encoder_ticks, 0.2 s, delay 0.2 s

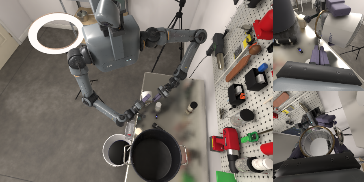R joints 15 9 -43 78 -71 31 -78, 275 147 188, -34 91 22, -27 13 -96, 80. L joints 67 81 -116 125 -16 11 -142, 298 198 139, 14 -76 -63, -98 -18 0, 6. Torso joints 671. Base. Camera 746 -121 1251, -46 16 -87, 36 93 -1
2221,2155,1558,2939,1244,2399,1155,80,2812,2974,732,3473,1870,2171,436,6,671,0,0,2048

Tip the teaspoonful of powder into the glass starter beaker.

2231,2165,1535,2935,1271,2437,1189,70,2812,2974,731,3474,1871,2172,435,0,671,0,0,2048
